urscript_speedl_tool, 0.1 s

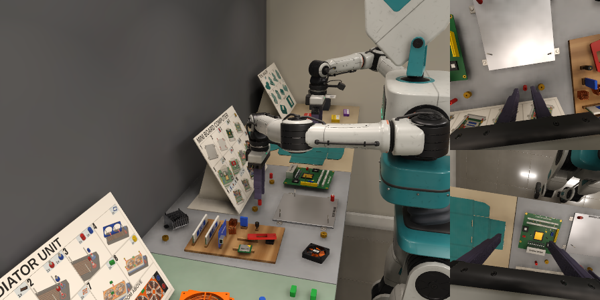R 340 554 1585, 0 100 0, -31 0 -95, 128. L 97 676 1340, -1 100 0, -32 0 -95, 32. Base. Camera 722, -1 36 93, 100 3 0

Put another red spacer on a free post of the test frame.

speedl(in_tool([0.000, 0.000, 0.000, 0.00, 0.00, 0.00]), a=5) # right
rq_move(0) # right
speedl(in_tool([-0.004, -0.003, 0.060, 0.00, 0.00, 0.00]), a=5) # left
rq_move(191) # left
set_base([0.000, 0.000, 0.00])
